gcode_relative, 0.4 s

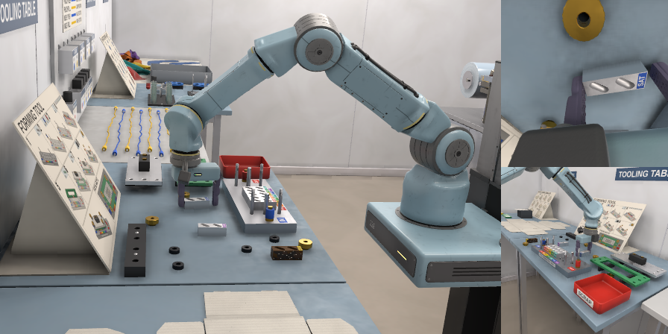R 651 -47 17, 0 0 -100, -99 -14 0, 68. Base. Camera 748 1255 480, -18 -94 -27, -98 17 7

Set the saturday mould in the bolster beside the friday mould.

G91 G1 X0.0 Y0.0 Z0.0 A0.0 B0.0 C0.0 S28.5
